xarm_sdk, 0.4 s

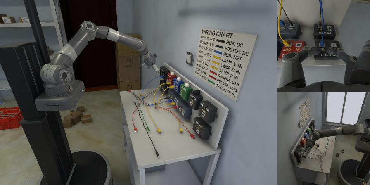R 722 420 227, 52 18 -84, -22 97 7, 23, tips 0 -24 158, 30 125 157, 0 22 160, -30 125 157. Camera 507 -860 671, 4 89 -45, 100 -4 -1
arm.set_servo_cartesian([721.9, 420.1, 227.3, 175.2, 32.7, -169.9])
arm.set_gripper_position(126)
arm.move_thumb(0.0, -23.9, 157.9)
arm.move_index(30.3, 125.1, 156.6)
arm.move_middle(0.0, 22.0, 160.4)
arm.move_ring(-30.3, 125.0, 156.7)

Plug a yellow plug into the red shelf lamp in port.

arm.set_servo_cartesian([720.4, 420.5, 228.7, 175.1, 32.0, -169.4])
arm.move_thumb(0.0, -23.7, 157.9)
arm.move_index(30.3, 124.4, 156.3)
arm.move_middle(0.0, 22.1, 160.3)
arm.move_ring(-30.3, 125.5, 156.3)
